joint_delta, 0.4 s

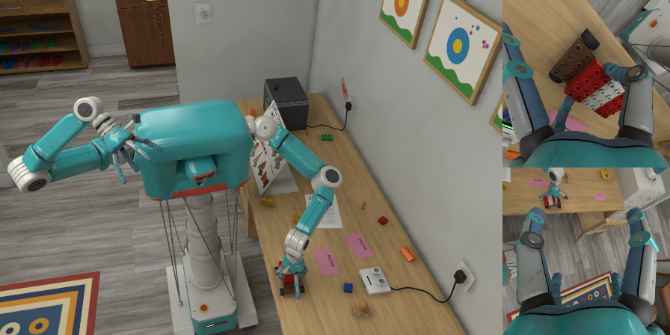R joints 87 74 -13 126 -68 91 -38, 314 -181 609, 51 55 -67, 62 -77 -16, 126, tips 0 -73 123, 72 0 123, 0 72 123, -72 0 123. L joints 43 49 -55 94 -117 81 -48, 452 282 54, 2 -2 -100, -9 -100 2, 56, tips 0 38 123, 99 0 106, 0 -32 122, -100 0 105. Torso joints 486. Base. Camera 1279 -101 1412, -72 19 -67, 25 97 1

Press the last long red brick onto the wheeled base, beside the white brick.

R500499499499499500500500 L497495497492496493497485t500464482i501500499m500548467r500500501 B500500500
